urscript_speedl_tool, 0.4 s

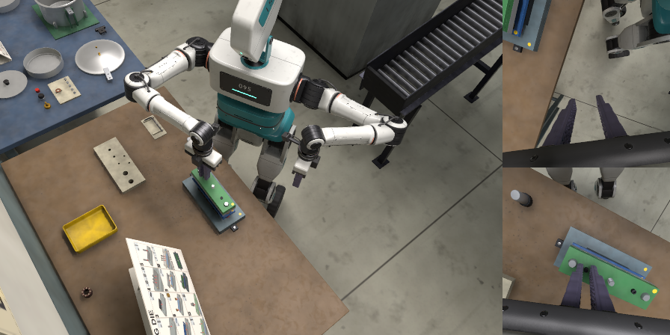R -80 1320 756, 0 100 -1, 82 -1 -58, 14. L 262 1271 725, 0 100 0, 40 0 92, 40. Base. Camera 1453, 6 86 51, 100 -7 0

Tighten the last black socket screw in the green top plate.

speedl(in_tool([0.000, 0.000, 0.000, 0.01, 0.00, -2.00]), a=5) # right
rq_move(228) # right
speedl(in_tool([0.000, 0.000, 0.000, 0.00, 0.00, 0.00]), a=5) # left
rq_move(175) # left
set_base([0.000, 0.000, 0.000])
